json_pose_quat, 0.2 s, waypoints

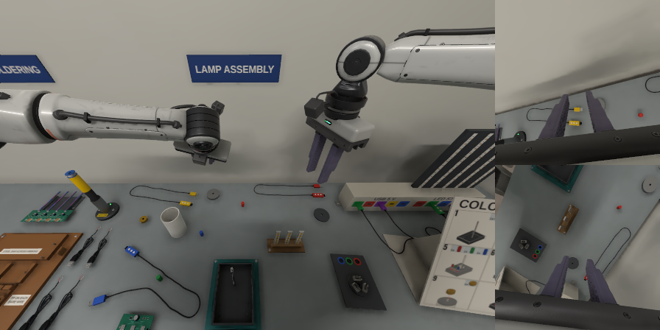R 473 -187 254, 0 0 -100, 93 37 0, 36. L 581 144 216, 60 24 -76, -1 -95 -31, 36. Base. Head 0 41. Camera 154 -1 561, 75 0 -66, 0 -100 0
{"right": {"position": [0.473, -0.187, 0.254], "rotation": [0.001, -0.562, -0.827, 0.001], "gripper": 0.036}, "left": {"position": [0.581, 0.144, 0.216], "rotation": [0.146, -0.938, 0.055, -0.310], "gripper": 0.036}, "base": [0.000, 0.000, 0.000], "head": [0.000, 0.720]}

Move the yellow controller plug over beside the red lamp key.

{"right": {"position": [0.483, -0.186, 0.232], "rotation": [0.001, -0.669, -0.744, 0.001]}, "left": {"position": [0.565, 0.159, 0.210], "rotation": [0.149, -0.956, -0.160, -0.195]}}
